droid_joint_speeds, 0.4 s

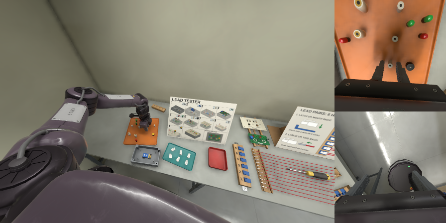R joints 65 130 -107 133 -52 -11 4, 136 -449 161, 0 0 -100, -99 12 0, 110. L joints 71 48 -108 69 -56 -1 38, 498 358 29, 0 0 -100, 97 25 0, 29. Torso joints 829. Base. Head 23 49. Camera 126 30 757, 61 26 -75, 39 -92 0

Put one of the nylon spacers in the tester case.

[0.00, 0.00, 0.00, 0.00, 0.00, 0.00, 0.00, 0.00, -0.02, -0.02, 0.00, -0.03, 0.01, 0.00, 0.01, 0.95, 0.000, 0.000, 0.000, 0.000, 0.00, 0.00]
